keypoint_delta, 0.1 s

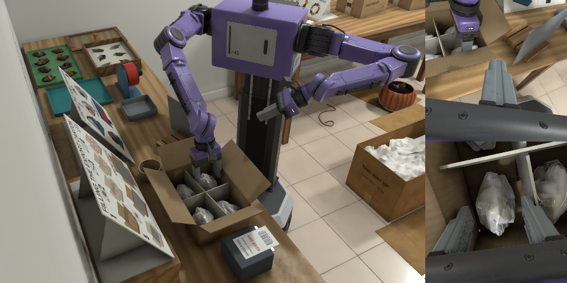R -13 934 974, 7 99 -12, -89 0 -46, 66. L 167 748 1071, -84 54 2, 2 0 100, 0. Base. Camera 1013, 0 62 78, 100 0 0

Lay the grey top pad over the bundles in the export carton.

R483475492 L500500500 B500500500
